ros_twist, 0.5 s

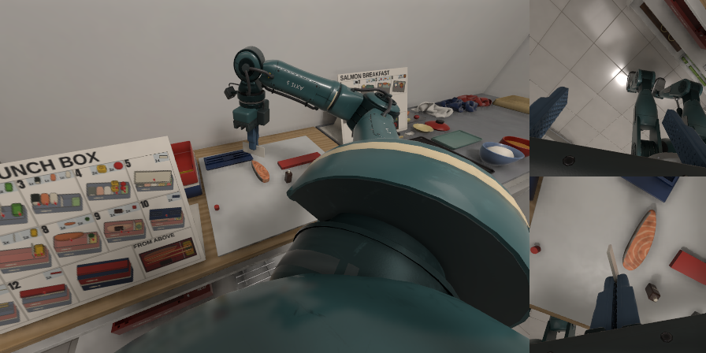R 383 -415 159, 0 0 -100, 15 -99 0, 2. L 273 330 223, 0 0 -100, 0 -100 0, 110. Base. Head -53 42. Camera 80 -67 445, 45 -59 -67, -80 -60 0

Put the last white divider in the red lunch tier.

right_twist: {linear: {x: 0.168, y: 0.168, z: 0.005}, angular: {x: 0.01, y: 0.00, z: 0.53}}
right_gripper: {position: 0.000}
left_twist: {linear: {x: 0.000, y: 0.000, z: 0.000}, angular: {x: 0.00, y: 0.00, z: 0.00}}
left_gripper: {position: 0.110}
cmd_vel: {linear: {x: 0.000, y: 0.000}, angular: {z: 0.000}}
head: {pan: 0.00, tilt: 0.00}
